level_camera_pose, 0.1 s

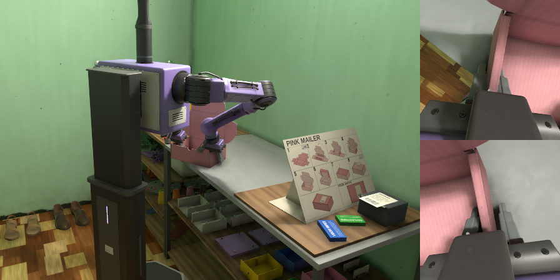R 63 624 1696, 24 90 37, 84 0 -54, 30. L -130 625 1820, 24 90 37, 84 0 -54, 15. Base. Camera 649, 1 30 95, 100 -4 0
R516656674524590537584500446030 L467656705524590537584500446015 B500500500

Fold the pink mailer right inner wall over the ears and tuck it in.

R516657674524590537584500446030 L468656705524590537584500446030
